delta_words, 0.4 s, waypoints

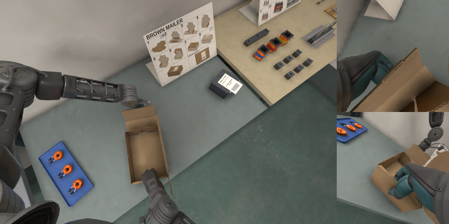R -85 812 -13, -4 100 6, -47 -8 88, 3, tips 17 37 124, 20 57 124, 7 53 125, -12 51 121. L -148 835 304, 1 86 -51, 1 -51 -86, 31, tips 15 -23 124, 21 -70 126, 4 -69 125, -12 -70 122. Base. Head 26 69. Camera 1643, 0 93 36, 100 0 0

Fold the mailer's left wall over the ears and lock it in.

R right 2 down 6 away 3 tipnear 3 cw 5 tipright 1 close 3t500499500i500501500m501501500r500501500 L right 0 tipaway 0 close 1t500499501 B500500500
